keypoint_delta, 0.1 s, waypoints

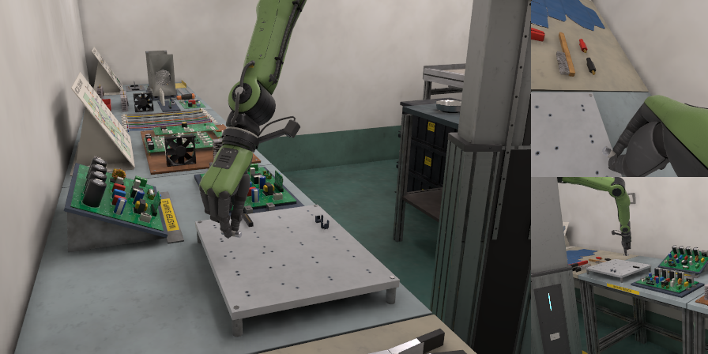R -66 350 745, 0 100 5, -51 5 -86, 0, tips 15 39 124, 16 58 126, 7 45 63, -11 43 56. Base. Camera 414, -1 33 94, 100 2 0

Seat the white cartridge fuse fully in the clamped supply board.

R492494503499500501502500500t500510496i502490496m500500500r500500500 B500500500
